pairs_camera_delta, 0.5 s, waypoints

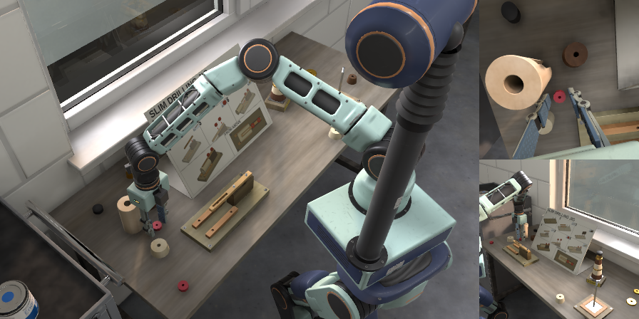R -233 178 1346, 0 68 74, 54 -62 57, 44. Base. Camera 1135, 0 -68 -73

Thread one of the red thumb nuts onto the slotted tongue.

position x=+0 y=+0 z=+0 rotation rx=-0.2 ry=+0.0 rz=+0.0 grip=-23
